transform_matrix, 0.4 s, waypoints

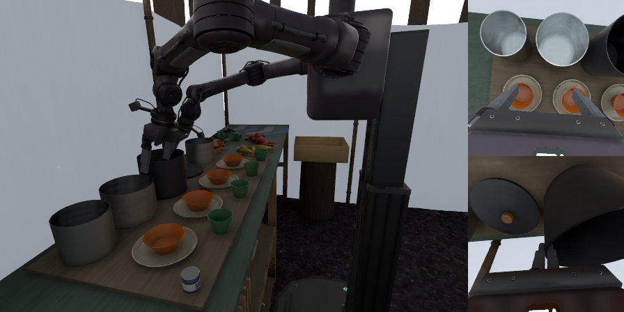R 712 -90 960, 54 0 -84, 0 100 0, 4. L 567 251 1035, 30 0 -95, 0 -100 0, 110. Base. Camera 151 871 1266, 26 -92 -30, -96 -26 -4
right matrix: -0.844 -0.004 0.536 0.712 -0.005 1.000 0.001 -0.090 -0.536 -0.002 -0.844 0.960; gripper: 0.004
left matrix: 0.952 0.000 0.305 0.567 0.000 -1.000 -0.001 0.251 0.305 0.001 -0.952 1.035; gripper: 0.110
base: 0.000 0.000 0.000

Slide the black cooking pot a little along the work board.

right matrix: -0.845 -0.009 0.535 0.689 -0.009 1.000 0.003 -0.090 -0.535 -0.002 -0.845 0.961; gripper: 0.000
left matrix: 0.952 0.000 0.305 0.566 0.000 -1.000 0.000 0.251 0.305 0.000 -0.952 1.035
